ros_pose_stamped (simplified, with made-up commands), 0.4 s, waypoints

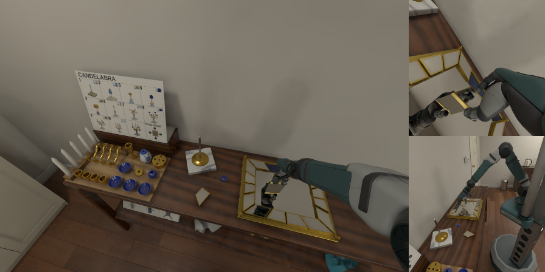R 468 375 870, 9 -14 -99, 58 81 -6, 27, tips 15 17 124, 15 73 125, 7 45 63. Base. Head 57 46. Camera -16 241 1514, 38 59 -72, 84 -54 0
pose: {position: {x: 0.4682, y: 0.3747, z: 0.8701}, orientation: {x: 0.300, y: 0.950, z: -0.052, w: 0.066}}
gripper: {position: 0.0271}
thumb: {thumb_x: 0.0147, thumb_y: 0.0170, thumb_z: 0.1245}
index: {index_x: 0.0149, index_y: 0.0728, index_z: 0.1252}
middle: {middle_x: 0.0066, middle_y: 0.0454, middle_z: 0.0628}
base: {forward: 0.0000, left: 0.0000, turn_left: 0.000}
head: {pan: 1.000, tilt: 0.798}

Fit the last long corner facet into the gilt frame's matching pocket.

pose: {position: {x: 0.5703, y: 0.3507, z: 0.8677}, orientation: {x: 0.365, y: 0.927, z: -0.053, w: 0.065}}
gripper: {position: 0.0118}
thumb: {thumb_x: 0.0154, thumb_y: 0.0281, thumb_z: 0.1231}
index: {index_x: 0.0164, index_y: 0.0626, index_z: 0.1234}
middle: {middle_x: 0.0066, middle_y: 0.0454, middle_z: 0.0629}
head: {pan: 0.999, tilt: 0.798}
